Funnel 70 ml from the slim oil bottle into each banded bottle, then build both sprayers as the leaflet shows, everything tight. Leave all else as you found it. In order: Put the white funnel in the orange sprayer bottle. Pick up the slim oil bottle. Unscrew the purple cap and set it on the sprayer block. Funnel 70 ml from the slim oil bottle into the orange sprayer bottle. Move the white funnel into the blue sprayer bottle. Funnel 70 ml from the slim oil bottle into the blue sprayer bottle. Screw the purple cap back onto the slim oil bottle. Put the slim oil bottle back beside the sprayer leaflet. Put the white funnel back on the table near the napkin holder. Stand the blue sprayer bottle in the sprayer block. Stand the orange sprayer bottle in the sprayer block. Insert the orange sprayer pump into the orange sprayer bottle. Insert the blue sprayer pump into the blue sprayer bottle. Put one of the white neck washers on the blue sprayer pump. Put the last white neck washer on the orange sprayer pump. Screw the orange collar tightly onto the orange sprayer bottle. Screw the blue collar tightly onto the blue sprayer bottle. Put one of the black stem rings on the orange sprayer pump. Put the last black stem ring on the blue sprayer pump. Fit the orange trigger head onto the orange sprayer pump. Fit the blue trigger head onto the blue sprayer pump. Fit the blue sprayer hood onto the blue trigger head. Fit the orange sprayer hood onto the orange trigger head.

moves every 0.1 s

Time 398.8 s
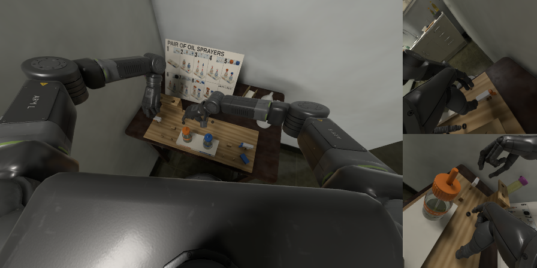C564 R490659344500600501405500531072t515488623i515606624m506544575r490540566l478539559e579587303 L442640349500600500533500594032t515477624i523430625m506430625r490460566l479461559e413562315 E504564

hold
hold
R499499499501499500500t500510502i500491502
R497499499502498500500t500515502i500485502
R494500500504496500500t500516498i500484497
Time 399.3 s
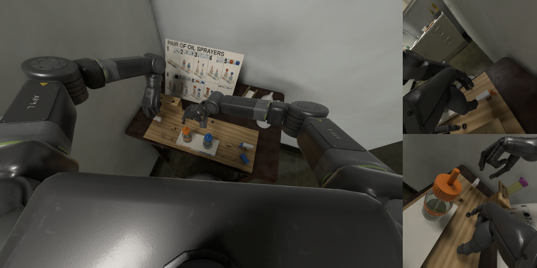C564 R489659344500600502405499530055t515499624i515594626m506544575r490540566l478539559e579587303 L442640349500600500533500594032t515477624i523430625m506430625r490460566l479461559e413562315 E504564

R493500500505495499500t500513492i500488492
R492500500506495499500t500511486i500489485
R491499499507494499500t501510485i501489486
R492500500507494499500t501511490i501489491
R491500500507493499500t501512495i501490497
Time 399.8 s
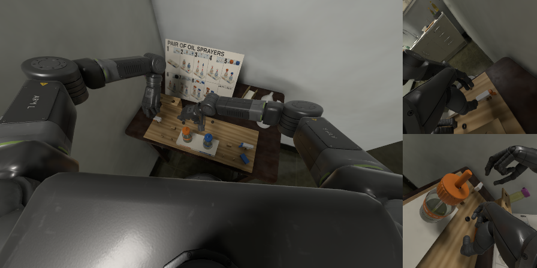C564 R485660345501599513402499520026t516518607i516574608m506544575r490540566l478539559e575588304 L442640349500600500533500594032t515477624i523430625m506430625r490460566l479461559e413562315 E504564

R491500500507494499500t501510498i501494499
R491500499507493499500t501503499i501495499
R492500500506494499500i500498500
R492500500506494499500
R491500500507494500500t500502500
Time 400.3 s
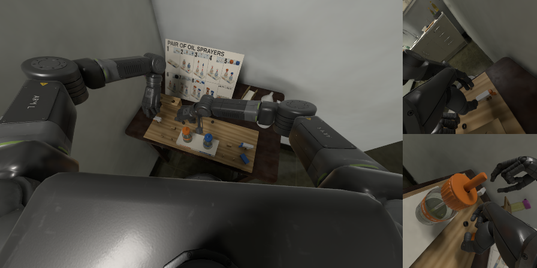C564 R480660346501597524400499509018t517523606i517569608m506544575r490540566l478539559e572588304 L442640349500600500533500594032t515477624i523430625m506430625r490460566l479461559e413562315 E504564

R492501500507494500500t500503499i501496498m500500499
R492501500506494499500t500501500i500499500
R493500500506494499500t500502500i501497499
R494499500505495499500t500500501i500501501m500500501
R497500500504497500500
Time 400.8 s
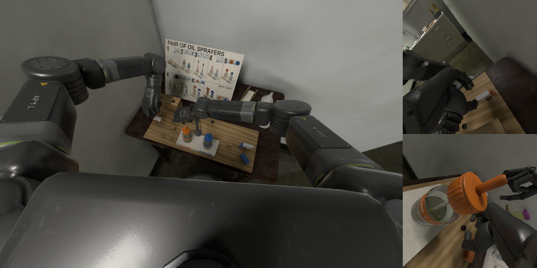C564 R476661346500594533400500500014t517526606i518567607m506543574r490540566l478539559e569588305 L442640349500600500533500594032t515477624i523430625m506430625r490460566l479461559e413562315 E504564

R498499499502498500500
hold
hold
hold
R501508503
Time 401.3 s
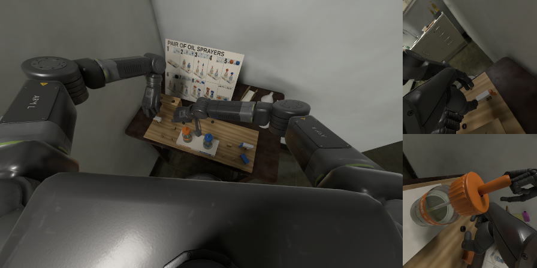C564 R476661347499594534400500499015t517526607i518568608m506544575r490540566l478539559e568588305 L442640349500600500533500594032t515477624i523430625m506430625r490460566l479461559e413562315 E504564

R501516506
R501519506
R500514505501500500500
R501510504e492501500
R500507502
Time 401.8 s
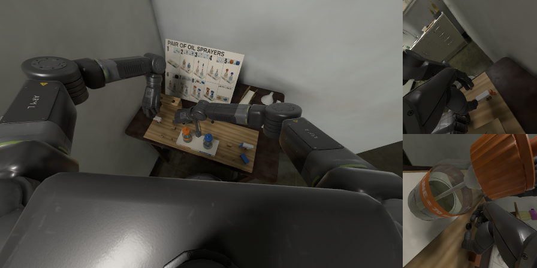C564 R476669350499594534400500499015t517526607i518568608m506544575r490540566l478539559e564591304 L442640349500600500533500594032t515477624i523430625m506430625r490460566l479461559e413562315 E504564

R501504501
hold
Ri499501501
hold
Rt501503500i500498501
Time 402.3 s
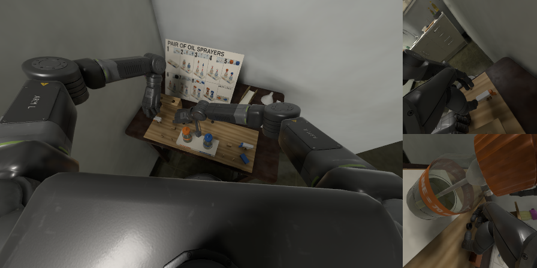C564 R476670350499594534400499499015t517526606i517567607m506544575r490540566l478539559e563591304 L442640349500600500533500594032t515477624i523430625m506430625r490460566l479461559e413562315 E504564

Rt500505500i500496501
hold
Ri500495500
Rt500502500i500495500
hold
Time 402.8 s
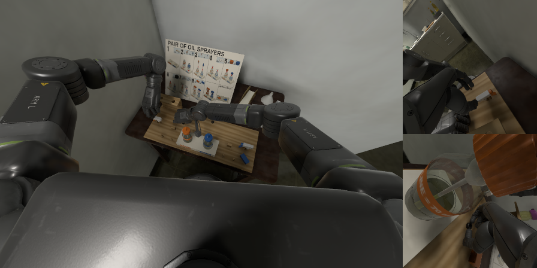C564 R476669350499594534400499499006t517531606i518562607m506543575r490540566l478539559e563591304 L442640349500600500533500594032t515477624i523430625m506430625r490460566l479461559e413562315 E504564

Rt500502500i500496501
Rt500501500i500500501
Rt500500499i500498499m500500499r500500499
Rt501502498i501497498m500500497r500500497l501500497
hold
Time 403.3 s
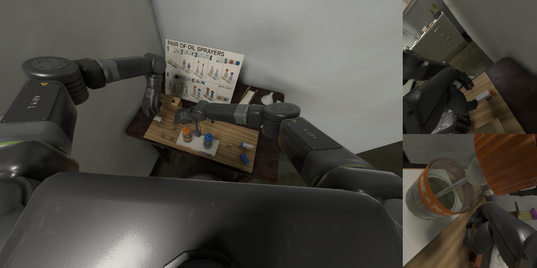C564 R476670350499594534400499499005t517532606i518560606m506543573r490540564l479539558e563591304 L442640349500600500533500594032t515477624i523430625m506430625r490460566l479461559e413562315 E504564

Rt501503499i500497500m500500497r500500497
Ri500497500m500500497r500500497l501501497
R502498499m500500497
R502494499i500497499m500500497r500500497
R502487498t500503499i501496499m500500497r500501497l500501498
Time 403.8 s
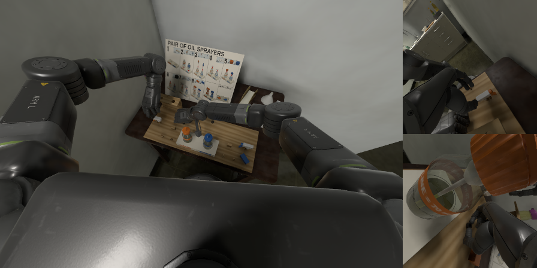C564 R476669350499594534400500499004t518533606i518560607m506544568r490540560l479540554e563590304 L442640349500600500533500594032t515477624i523430625m506430625r490460566l479461559e413562315 E504564

R501481496t500501499i501497499m500500497r500501498
R501478493t500501500m500501499l500501500
R500478492r500501501l500500501
R500484494m500500501
Ri500498499m500500501r500500501
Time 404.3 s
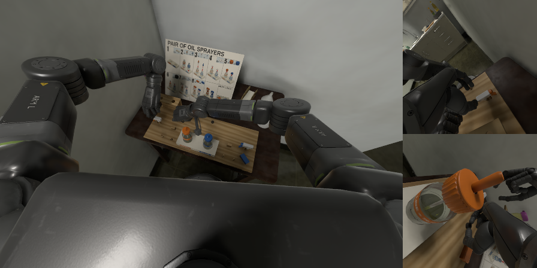C564 R476660348499594535400500499004t518532607i519560607m506544567r490542560l479541554e568587306 L442640349500600500533500594032t515477624i523430625m506430625r490460566l479461559e413562315 E504564

R501498498
hold
hold
R502489492500498499500
R504477485501496499500
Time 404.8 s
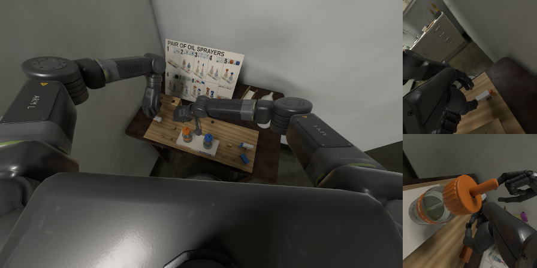C564 R476658346499594534400501497005t518532607i518560607m506544567r490541560l479541554e569587306 L442640349500600500533500594032t515477624i523430625m506430625r490460566l479461559e413562315 E504564

R507464477501494499500
R509457472501492498500e522476507
R509452470501491497500e522472507
R509452468502491497500t500502498i500497499l500500501e518471507
R509453467502490498500t500503498
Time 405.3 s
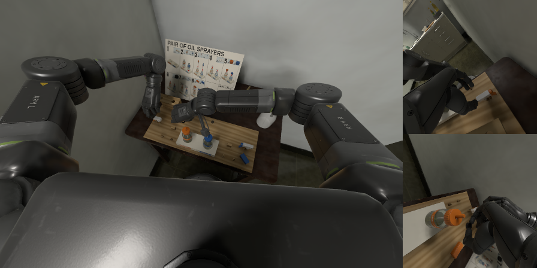C564 R480637333498593537401504484004t518533606i518560607m506544567r490541560l478541554e579576308 L442640349500600500533500594032t515477624i523430625m506430625r490460566l479461559e413562315 E504564

R509457468501490498500i501496499m500500499r500501499l500500499
R507475474500492498500t500503499
R505494480500495498500t500502499i500497499m500500498r500501498
R503504489t500502500l501500499
R502502495t500502502i500497502m500499508r500498507l501498506
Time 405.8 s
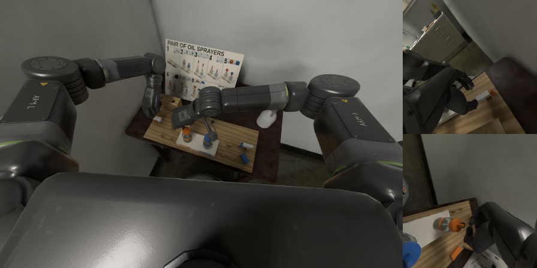C564 R482629323496592538404507474000t518536605i519555606m506544565r490542558l479541553e583570309 L442640349500600500533500594032t515477624i523430625m506430625r490460566l479461559e413562315 E504564

Rt500503502
R501499499500499500500i500497501
Rt499504500i500497500
Rt499504500
Rt500501499i500498499
